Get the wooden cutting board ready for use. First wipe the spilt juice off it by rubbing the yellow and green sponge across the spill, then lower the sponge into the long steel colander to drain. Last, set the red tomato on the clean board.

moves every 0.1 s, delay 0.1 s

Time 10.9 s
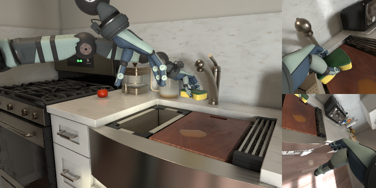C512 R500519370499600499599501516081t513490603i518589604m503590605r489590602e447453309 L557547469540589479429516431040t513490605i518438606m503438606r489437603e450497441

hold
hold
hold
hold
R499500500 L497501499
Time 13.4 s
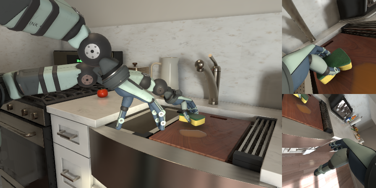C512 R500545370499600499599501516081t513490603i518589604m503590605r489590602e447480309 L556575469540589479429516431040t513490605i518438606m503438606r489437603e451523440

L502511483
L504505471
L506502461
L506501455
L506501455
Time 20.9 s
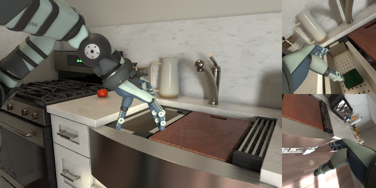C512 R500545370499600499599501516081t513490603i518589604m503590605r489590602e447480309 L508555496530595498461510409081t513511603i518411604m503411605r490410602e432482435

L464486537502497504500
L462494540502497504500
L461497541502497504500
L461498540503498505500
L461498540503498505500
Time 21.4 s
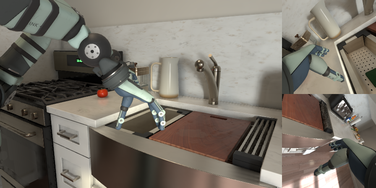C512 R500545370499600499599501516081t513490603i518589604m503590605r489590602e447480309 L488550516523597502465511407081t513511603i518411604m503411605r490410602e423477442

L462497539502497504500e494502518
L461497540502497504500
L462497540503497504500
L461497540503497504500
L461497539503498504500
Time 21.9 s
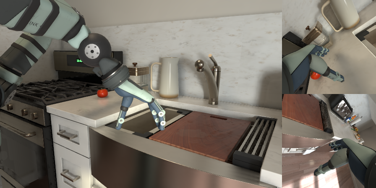C512 R500545370499600499599501516081t513490603i518589604m503590605r489590602e447480309 L468549538515599507468512406081t513511603i518411604m503411605r490410602e418478452

L461498539502498504500
L461497539502497504500
L462498539503497504500
L465500536503498504500
L471502529502498504500
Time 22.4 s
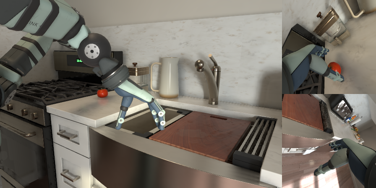C512 R500545370499600499599501516081t513490603i518589604m503590605r489590602e447480309 L448549559507599512471513405081t513511603i518411604m503411605r490410602e412482465

L480502519502498503500
L489501508
L496499501
hold
hold
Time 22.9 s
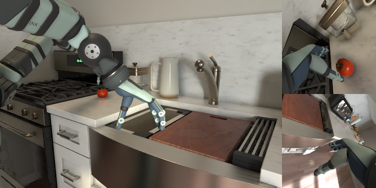C512 R500545370499600499599501516081t513490603i518589604m503590605r489590602e447480309 L441550566503599513472514405081t513511603i518411604m503411605r490410602e409486470

L500507499
L500516500
L500522500500500499500
L501523500
L501524500
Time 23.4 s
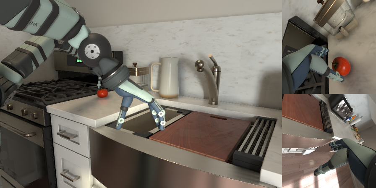C512 R500545370499600499599501516081t513490603i518589604m503590605r489590602e447480309 L441557566504599513473514405081t513511603i518411604m503411605r490410602e410488472

L500524500
L500520499
L500516499
L500509499
hold
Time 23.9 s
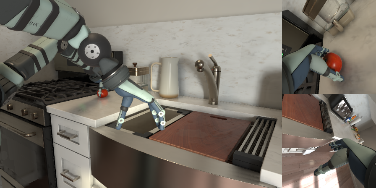C512 R500545370499600499599501516081t513490603i518589604m503590605r489590602e447480309 L442568567504599513473514405081t513511603i518411604m503411605r490410602e412493475

hold
hold
L499498499
Lt500493502i500502501m500502500r500502500
Lt500490501i500505501m500505500r500505500
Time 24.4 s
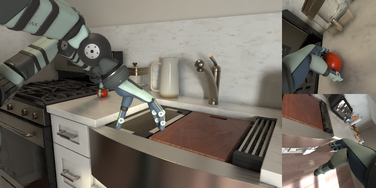C512 R500545370499600499599501516081t513490603i518589604m503590605r489590602e447480309 L442568567504599513472514405081t513511603i518411604m503411605r490410602e412494475

Lt500487501i500508501m500508500r500508500
Lt500488500i500509500m500510500r500510500
Lt500489500i500510500m500511500r500511500
Lt499501500i500510500m500511500r500511500
Li500505500m500499500r500511500
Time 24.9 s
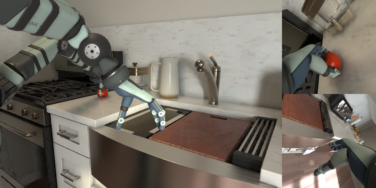C512 R500545370499600499599501516081t513490603i518589604m503590605r489590602e447480309 L442568567504599513472514405059t513495605i518424605m503423605r490424602e412494475

Lt500490500i500501500m500499500r500502500
Lt501480499i499502500m500501500
Lt501477498i499507500m500505499r500502500
L499497498t500482498i499511500
L499488494t499483498i500512500m501506499
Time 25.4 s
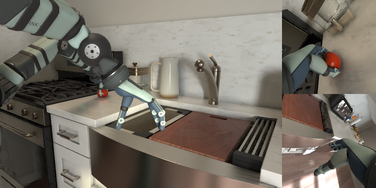C512 R500545370499600499599501516081t513490603i518589604m503590605r489590602e447480309 L442568567504599513472514405056t514493605i517425605m503423605r489426602e412494475

L501478488r501505500
L509472477500503500500r501505500
L518472466500505500500m500505500r501505500
L528482459500507500500
L535494458500508500500
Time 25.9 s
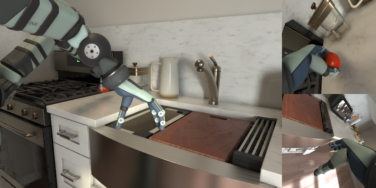C512 R500545370499600499599501516081t513490603i518589604m503590605r489590602e447480309 L447558557505599514468514406054t513492605i518427605m503425605r490427602e413485467

L538500458500509500500
L537501458499509500500
L537500457499509500500e517497475
L537499457500509500500
L537499457500509500500
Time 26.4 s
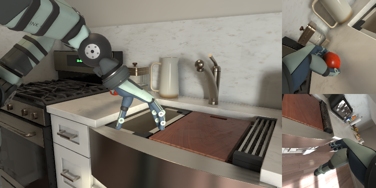C512 R500545370499600499599501516081t513490603i518589604m503590605r489590602e447480309 L467558535507599512453514413054t513492605i518427605m503425605r490428602e420480454

L536500458500509500500
L536500458500509499500
L537500457500509499500
L537499457500509500500
L537499457500509500500
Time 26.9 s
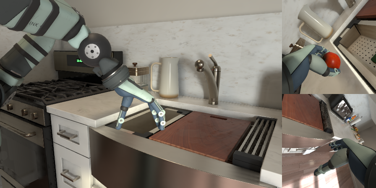C512 R500545370499600499599501516081t513490603i518589604m503590605r489590602e447480309 L488559513509599511440514421054t513492605i518427605m503425605r490428602e427480442

L537500457500509500500
L536500458500509500500
L537500458500509500500
L536500458500509500500
L537499457500510499500
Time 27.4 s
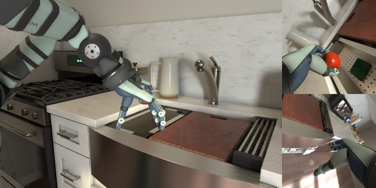C512 R500545370499600499599501516081t513490603i518589604m503590605r489590602e447480309 L508560492510599509428514432054t513492605i518427605m503425605r490428602e433483432

L536499458500509499500
L536500458500509500500
L536501458500509500500
L536500459500509500500
L537499458500509499500
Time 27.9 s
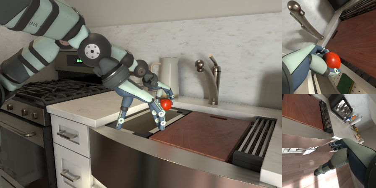C512 R500545370499600499599501516081t513490603i518589604m503590605r489590602e447480309 L528561470512599507417514445054t513492605i518427605m503425605r490428602e439489426

L536499459500509499500
L535502459500509500500
L532511462500507500500
L528522467500505499500
L520528476500503499500
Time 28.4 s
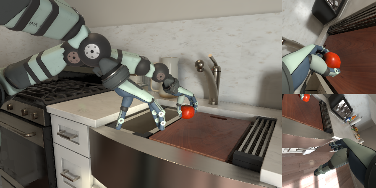C512 R500545370499600499599501516081t513490603i518589604m503590605r489590602e447480309 L547564449512599505410513458054t513492605i518427605m503425605r490428602e447503423

L511528485
L504522493t498483498r501505499
L500515498
L498507500
hold
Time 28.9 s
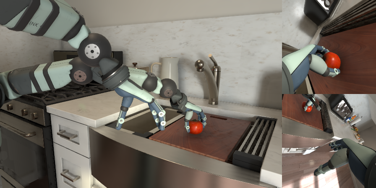C512 R500545370499600499599501516081t513490603i518589604m503590605r489590602e447480309 L553576443513599505410514460053t512492604i518427605m503425605r490428602e452517422

hold
hold
L498499500
Lt500487499i500507500m500503500r500504500
Lt500496500i500502500m500501500r500501500
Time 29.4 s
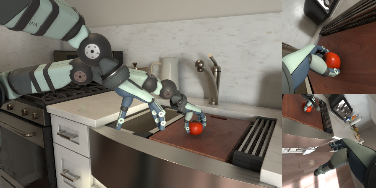C512 R500545370499600499599501516081t513490603i518589604m503590605r489590602e447480309 L553577443513599505410514460053t512492604i518427605m503425605r490428602e452518422

Lt500501500i500499500m500499500r500499500
hold
Li500499500m500499500r500499500
Lt500499500i500499500m500499500r500499500
Lt500502500i500497500m500497500r500497500
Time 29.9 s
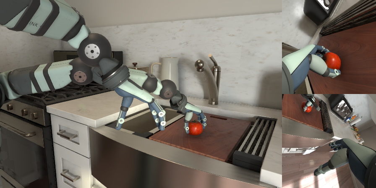C512 R500545370499600499599501516081t513490603i518589604m503590605r489590602e447480309 L553577444513599505410514460058t512495604i518425605m503424605r489426602e452518422

Lt500508500i499493500m500493500r501492500
Lt500512500i499490500m500491500r500489500
Lt500511499m500490500r500489500
Li500495499m500494500
Lm500498500
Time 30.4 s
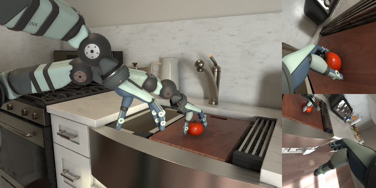C512 R500545370499600499599501516081t513490603i518589604m503590605r489590602e447480309 L553577444513599505410514460081t512508604i518414605m503412605r490413602e452518423

L497498499t501501500m500501500
L496491499
L496483499
L495475499
L492469498
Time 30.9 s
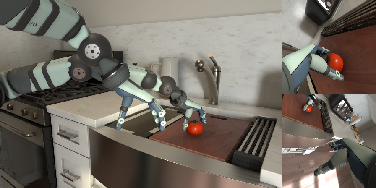C512 R500545370499600499599501516081t513490603i518589604m503590605r489590602e447480309 L552572443513599505410514460081t513509604i518415606m503412605r490412602e451515422

L488464497
L483463497
L480462496
L479463496
L483472497
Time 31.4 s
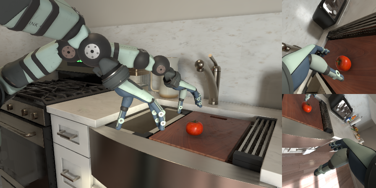C512 R500545370499600499599501516081t513490603i518589604m503590605r489590602e447480309 L545554442513599505410514460081t513509604i518415606m503412605r490412602e445499419

L488481498
L494491499
L497496500
hold
hold
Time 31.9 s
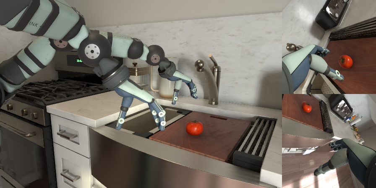C512 R500545370499600499599501516081t513490603i518589604m503590605r489590602e447480309 L541547441513599505410514460081t513509604i518415606m503412605r490412602e441491417

hold
hold
hold
hold
L498500500
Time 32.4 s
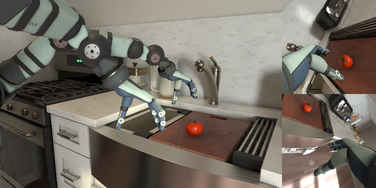C512 R500545370499600499599501516081t513490603i518589604m503590605r489590602e447480309 L541547441513599505410514460081t513509604i518415606m503412605r490412602e440491417

hold
hold
hold
hold
hold
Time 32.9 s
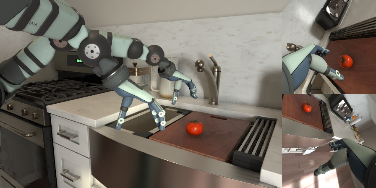C512 R500545370499600499599501516081t513490603i518589604m503590605r489590602e447480309 L541547441513599505410514460081t513509604i518415606m503412605r490412602e440491417

hold
hold
hold
hold
hold
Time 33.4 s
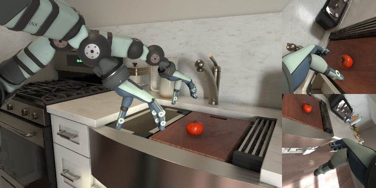C512 R500545370499600499599501516081t513490603i518589604m503590605r489590602e447480309 L541547441513599505410514460081t513509604i518415606m503412605r490412602e440491417

hold
hold
hold
hold
hold
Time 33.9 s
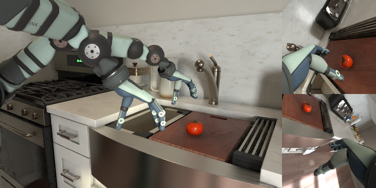C512 R500545370499600499599501516081t513490603i518589604m503590605r489590602e447480309 L541547441513599505410514460081t513509604i518415606m503412605r490412602e440491417

done
